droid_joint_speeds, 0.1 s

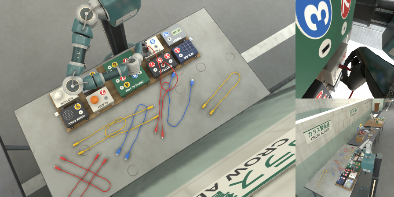R joints 64 48 -93 128 -58 48 32, 254 67 52, 7 86 -50, -99 3 -10, 0, tips 16 37 106, 18 57 109, 7 45 63, -10 43 56, -22 42 51. Torso joints 655. Base. Camera 739 -270 1187, -20 13 -97, 56 83 0

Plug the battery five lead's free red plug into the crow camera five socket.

[0.00, 0.00, 0.00, 0.00, 0.00, 0.00, 0.00, 1.00, 0.000, 0.000, 0.000, 0.000, 0.000, 0.000, 0.000, 0.000, 0.000, 0.000, 0.000, 0.000, 0.000, 0.000, 0.000, 0.000, 0.000, 0.000, 0.00]
